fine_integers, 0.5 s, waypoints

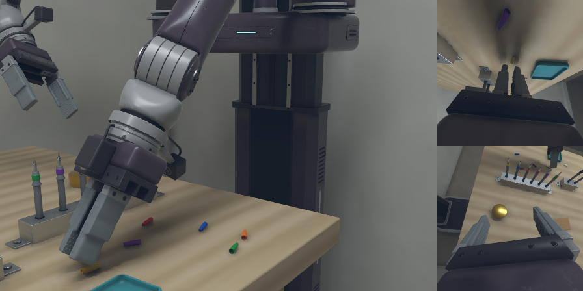R 468 -141 141, 7 68 -73, 94 20 28, 94. L 672 166 31, 55 -12 -83, 22 98 0, 13. Camera 982 553 251, -81 -54 -22, -55 83 -1
46755,-14114,14111,-15404,-21272,-8969,9400,67203,16645,3097,2811,25313,-878,1340

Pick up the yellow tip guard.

46731,-14108,14121,-15401,-21278,-8975,9400,67544,16717,1615,2694,25331,-841,1340
